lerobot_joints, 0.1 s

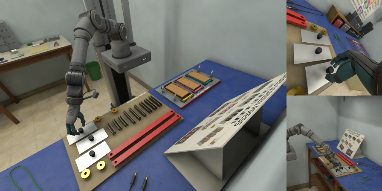R joints 57 58 14 68 -37 22 32, 471 -459 823, -1 1 -100, 58 -81 -1, 30, tips 13 18 105, 20 61 105, 5 61 106. Torso joints 524. Base. Camera 945 -419 1288, -64 41 -64, 60 80 -9
{"j1.pos": 56.9, "j2.pos": 57.5, "j3.pos": 14.5, "j4.pos": 68.1, "j5.pos": -37.2, "j6.pos": 22.0, "j7.pos": 32.2, "grip.pos": 37, "thumb_x.pos": 12.5, "thumb_y.pos": 18.2, "thumb_z.pos": 104.6, "index_x.pos": 20.1, "index_y.pos": 60.6, "index_z.pos": 105.1, "middle_x.pos": 5.2, "middle_y.pos": 60.8, "middle_z.pos": 105.7, "t1.pos": 523.5, "forward.pos": 0.0, "left.pos": 0.0, "turn_left.pos": 0.0}

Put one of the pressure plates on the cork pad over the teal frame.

{"j1.pos": 56.6, "j2.pos": 58.4, "j3.pos": 13.9, "j4.pos": 67.8, "j5.pos": -37.3, "j6.pos": 21.3, "j7.pos": 32.5, "grip.pos": 37, "thumb_x.pos": 13.0, "thumb_y.pos": 18.4, "thumb_z.pos": 104.5, "index_x.pos": 20.2, "index_y.pos": 60.7, "index_z.pos": 105.5, "middle_x.pos": 5.2, "middle_y.pos": 60.9, "middle_z.pos": 105.6, "t1.pos": 523.6, "forward.pos": 0.0, "left.pos": 0.1, "turn_left.pos": 0.0}
